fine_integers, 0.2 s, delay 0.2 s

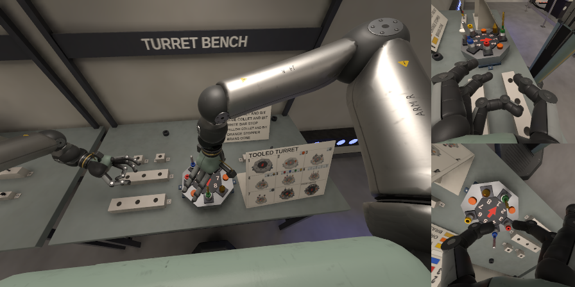R 379 -7 269, -5 4 -100, -69 72 7, 28, tips 0 -23 129, 23 102 129, 0 22 131, -23 103 129. L 446 330 198, -22 -86 -46, -97 26 -1, 36, tips 0 28 145, 23 -51 147, 0 -26 146, -23 22 97. Base. Head -5 50. Camera 131 -3 751, 64 -6 -77, -9 -100 0
37919,-743,26909,11579,-28863,-910,2773,0,-2319,12851,2303,10208,12918,0,2224,13094,-2303,10273,12904,44556,33015,19825,13062,-17163,8054,3641,0,2766,14473,2303,-5107,14668,0,-2645,14636,-2303,2175,9740,0,0,0,-857,8725

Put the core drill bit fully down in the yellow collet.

42759,-8241,30846,10973,-29084,-864,2817,0,-2358,12861,2303,10183,12952,0,2190,13085,-2303,10195,12944,44622,32920,19803,13083,-17175,8031,3624,0,2785,14413,2303,-5108,14663,0,-2636,14642,-2303,2170,9731,0,0,-1,-841,8725
